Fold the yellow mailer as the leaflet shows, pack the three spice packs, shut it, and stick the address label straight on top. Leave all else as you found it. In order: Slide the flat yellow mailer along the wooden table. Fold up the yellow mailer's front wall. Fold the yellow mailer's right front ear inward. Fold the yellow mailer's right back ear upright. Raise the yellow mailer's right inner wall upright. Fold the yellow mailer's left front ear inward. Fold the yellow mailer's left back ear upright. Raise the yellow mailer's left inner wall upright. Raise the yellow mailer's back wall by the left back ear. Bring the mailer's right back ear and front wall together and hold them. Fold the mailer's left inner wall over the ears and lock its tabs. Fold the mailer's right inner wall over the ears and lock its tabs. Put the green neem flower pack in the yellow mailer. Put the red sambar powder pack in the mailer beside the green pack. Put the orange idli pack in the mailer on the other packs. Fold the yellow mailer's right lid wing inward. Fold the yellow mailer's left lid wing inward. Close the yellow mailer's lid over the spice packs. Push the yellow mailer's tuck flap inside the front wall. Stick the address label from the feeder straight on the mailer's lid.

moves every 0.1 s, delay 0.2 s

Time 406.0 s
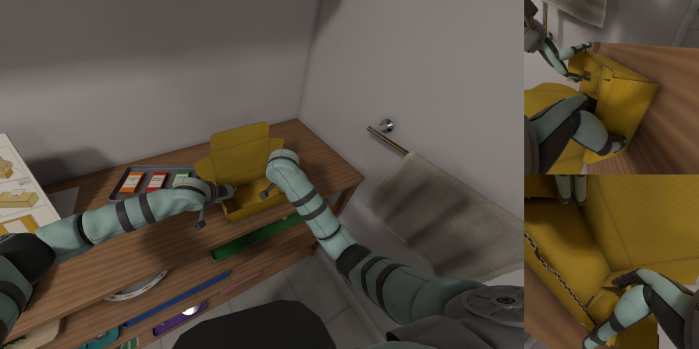C548 R519627351538593502462513592080t513489603i519591603m503590605e559616283 L470633342474587542412496453024t513478604i518440605m503442604e401583272 E487543

Ri480497497 L498497497510500496500t501482494i500512497m500505499
Ri480497497 L497498496511500494500t501481494i500513497m500505499
Ri480497497m519496499 L496498496511500494500t501481494i499513497m500506499
Ri480497497 L497498497509500495500t502480493i499514496m501507498
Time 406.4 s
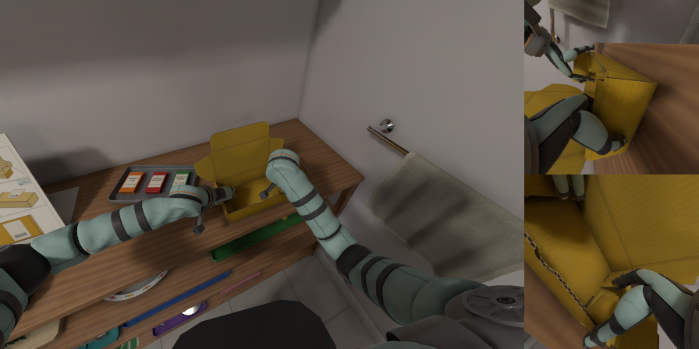C548 R519627351538593503462513592080t513491603i519591603m503590605e559616283 L469632341478583551412505453020t513476604i518442605m503444605e399586268 E487543

Rt499500500i480497497 L498498498508499496500t502480493i499515495m501508497
Ri480497497 L499499499507499497500t503479492i499516495m500509497
Rt499499500i480497497 L499499499506499497500t503478492i499516495m500510497
Ri480497497 Lt503477491i499516494m500510496
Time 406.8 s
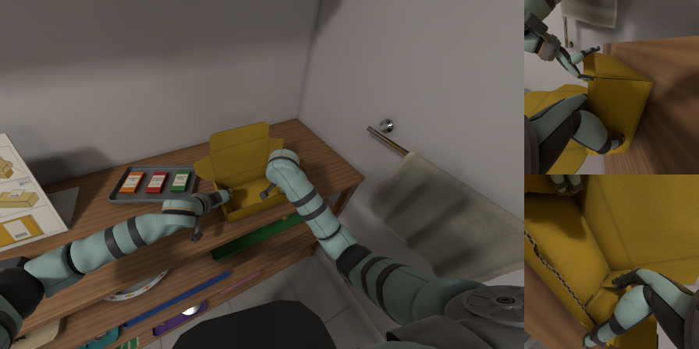C548 R519627351538593503462513591080t513491603i519591603m503590605e559616283 L468632341483577561413517454017t513474603i518444605m504444605e397593261 E487543

Ri480497497 L500498498502500499500t504476490i499516494m500510496
Rt500501500i480497497 Li499517494m500511496
Ri480498497 Lt505475489m500511495
Rt500502500 Li499518493
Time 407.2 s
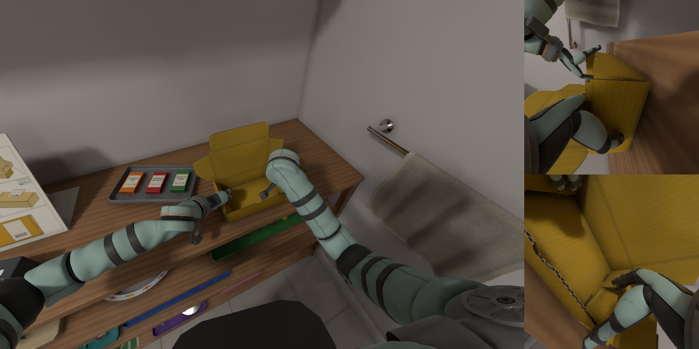C548 R519627351538593503462513591080t513489603i519591603m503590605e559616283 L468632341484575564413521455015t512473603i518445605m503445606e397596258 E487543

Rt500501500 Lt506474488i499518493m501512495
Rt500499500i480498496
Ri480498496 L501497499t506473487i499519493
Lt506472486i499519492m500512494
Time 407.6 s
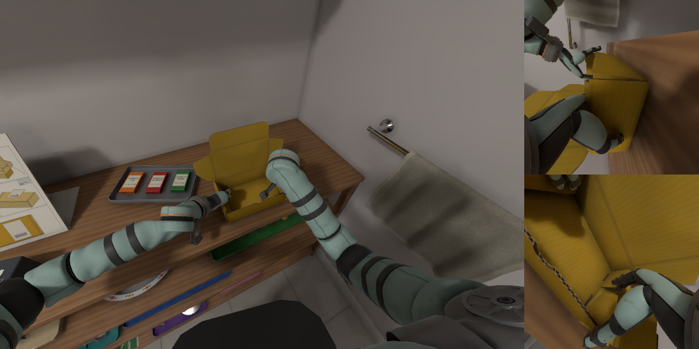C548 R519627351538593503462513591080t513491603i519591603m503590605e559616283 L468632341484575564413521455014t512472603i517446605m504445606e397596258 E487543

hold
Ri480498496 Lt507471485i500520491m500513494
Ri480498496
Ri480498496 Lt508470484i501520491
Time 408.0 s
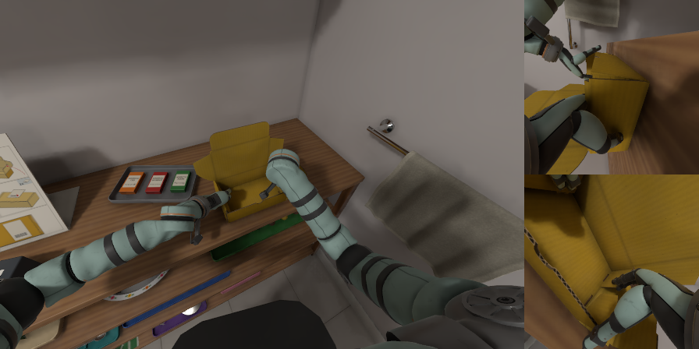C548 R519627351538593503462513592080t512489603i519591603m503590605e559616283 L468632341484575564413521455012t511471603i516447605m504446605e397596258 E487543

Ri480498496 Lt508469483i502520491m500513493
Ri480498496 Lt508468482i503521491
Rt501501500i480498496
Ri480498496m518496498 Lt508467481i503521490m500514493
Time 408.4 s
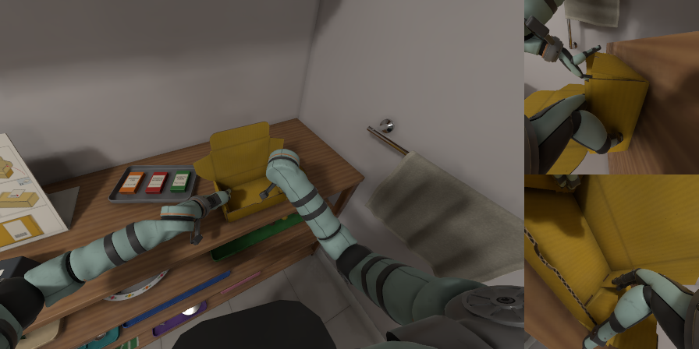C548 R519627351538593503462513592080t512489603i519591603m503590605e559616283 L468632341484575564413521455011t511471603i513448604m504447605e397596258 E487543

Ri480498496
Ri480498496 Lt508467480i501522489m500514493
Rt500499500i480498496
Ri480498496
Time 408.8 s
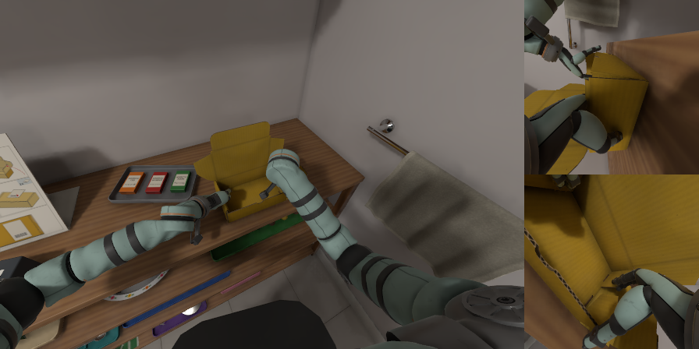C548 R519627351538593503462513592080t513490603i519591603m503589605e559616283 L468632341484575564413521454009t512470602i515449604m503448605e397596258 E487543

Ri480498496m519498499
Ri480498496
Ri480498496 L501498499500500501500
Rt500501500i480498496 L501499500499500503500
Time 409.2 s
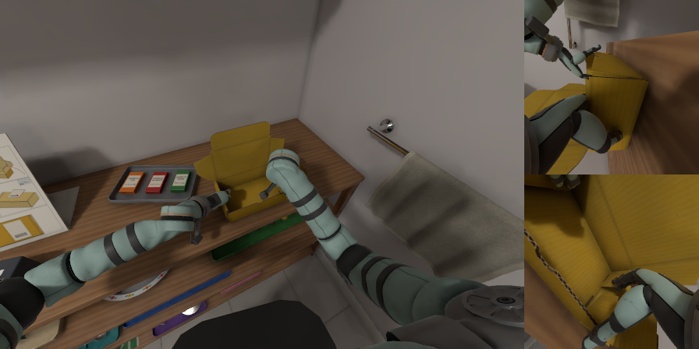C548 R519627351538593503462513592080t513489603i519591603m503589605e559616283 L468632341484575564413521454007t512469602i517450604m504448605e397596258 E487543

L502500500498501505500
L503501500497501506500
L503502499497500507500
Ri480498496 L502502499497500507500t507471482i500519490
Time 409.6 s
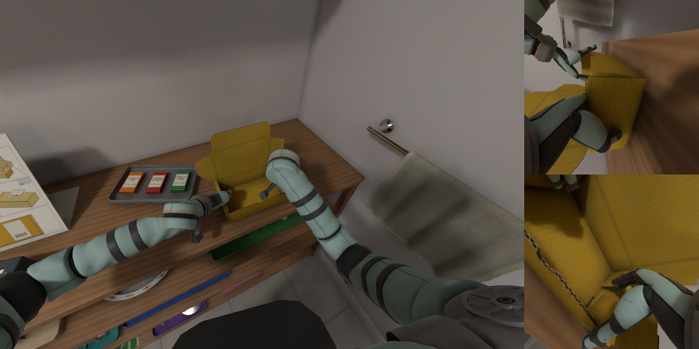C548 R519627351538593503462513592080t513490603i519591603m503590605e559616283 L468633341480576562412514454005t513467601i517451604m504449604e398594260 E487543

Ri480498496 L502503500497500506500
Ri480497497
Ri480497497
Ri480497497 L501503499500500501500
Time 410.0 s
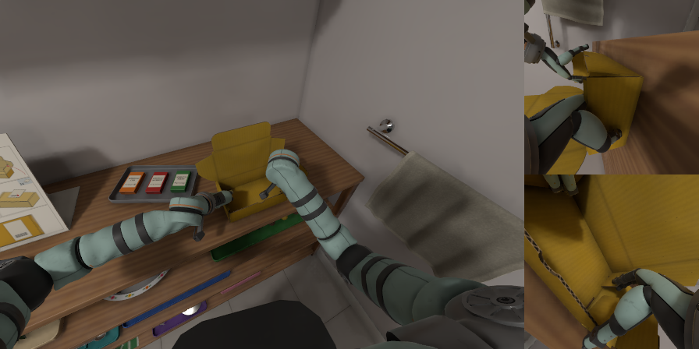C548 R520627351538593503462513592080t513490603i519592603m503590605e559617284 L468634342473577558411504454003t513467601i517452603m504450604e399592264 E487543

Ri480497497
Ri480497497
Ri480497497
Ri480497497
Ri480497497
Ri480497497
Ri480497497 Lt507473484i499516492
Ri480497497m519498499 L501504499501499500500t506479490i500512495m500508496
Ri480497497 L501506499501499498500t506486494i498507497m500506497
L500508499501500498500t505489496i495503499m500504498
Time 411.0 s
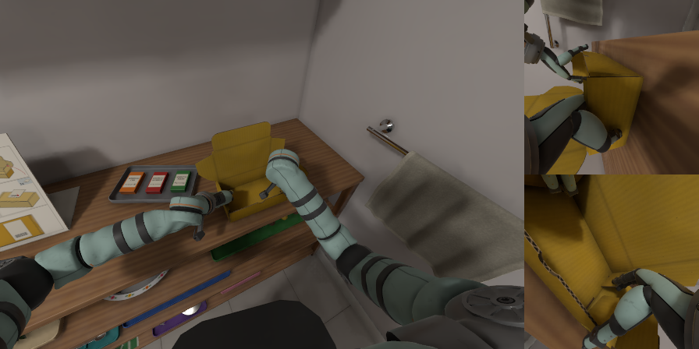C548 R519627351538593503462513592080t513490603i519591603m503589605e559616284 L468634342473576559411504454003t513467601i522452603m504451604e400592265 E487543

L500509499501500498500t506491497i497502499m500503498
Ri480497497 L500511499501500498500t502492498i499503499m500501500
Ri480497497m519497498 L499512500502501498500t502493498i500502499
Ri480497497 Lt502493498m500499500
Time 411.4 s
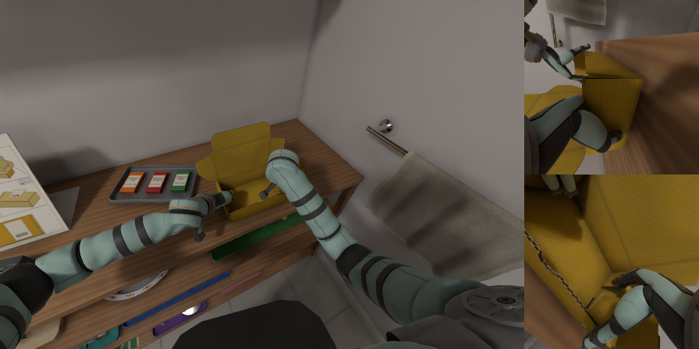C548 R519627352538593503462513592080t513490603i519591603m503590606e559616284 L468634342476577559412509453005t512469602i517452603m504450603e399593264 E487543

Lt503493498
L498510500t503494498i499500500
hold
Ri480496497
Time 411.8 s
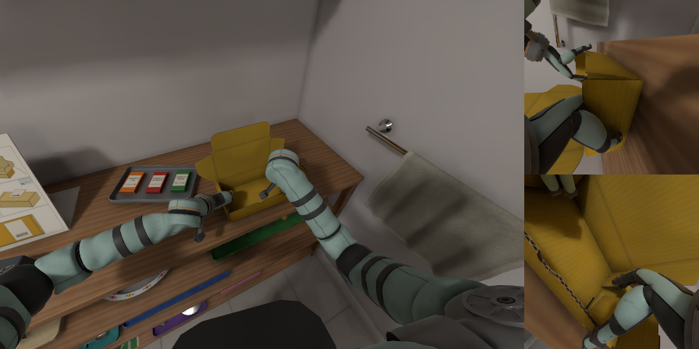C548 R519627352538593503462513592080t513490603i519592603m503590605e559616285 L468635342478578559412510453007t511470603i518452603m503450603e399594263 E487543

Ri480496497 Lt503492498i500502500m500502500
hold
L498509500503500501500t504488497i500505499m500503500
L497506500504500500500t505476489i500513494m500507497
L497503500505501498500t508465479i500520489m501511495
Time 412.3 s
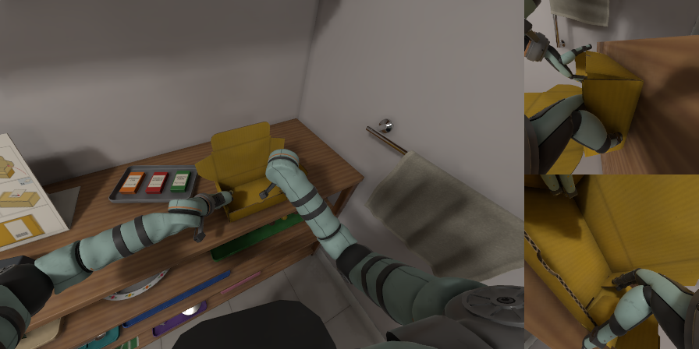C548 R519627352538593503462513592080t513489603i519591603m503589605e559616285 L468635342478578559412510453007t510470603i517452603m503450604e399593263 E487543

Rt500501501 L497501500505501497500
Ri480497497 L497498499505501497500t508464478i499520489m500512495
Rm519499498 L497495499506501496500
Rt499502500 L498493499505501496500t508464477m500511494
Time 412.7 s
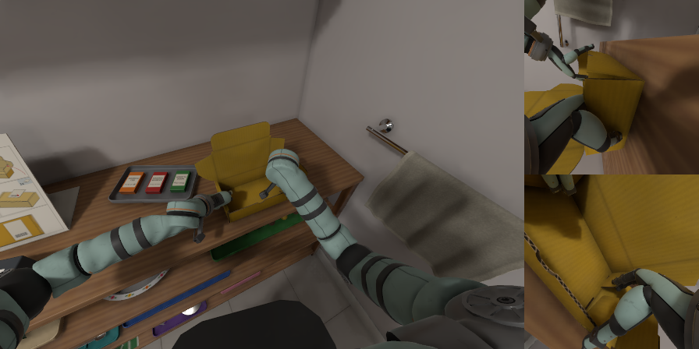C548 R519627351538593503462512592080t513489603i519591604m503589605e559616284 L468634342480577560413514453003t511469603i517454603m505452604e398595261 E487543

Ri480497497m519500499 L500494499504501497500
Ri480497497
hold
Rt500499500
